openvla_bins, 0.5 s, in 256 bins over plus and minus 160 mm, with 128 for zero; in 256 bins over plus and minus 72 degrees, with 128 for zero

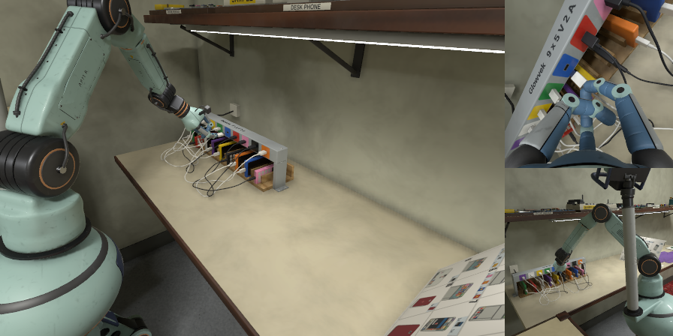R -151 -128 1125, 64 50 58, -53 84 -15, 12, tips 0 29 103, 6 -3 141, -5 -3 141. Base. Camera 536, 1 -89 -46

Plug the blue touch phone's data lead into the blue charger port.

133 122 129 113 134 118 32 128 128 128 128 128 128 128 128 128 128 128 128
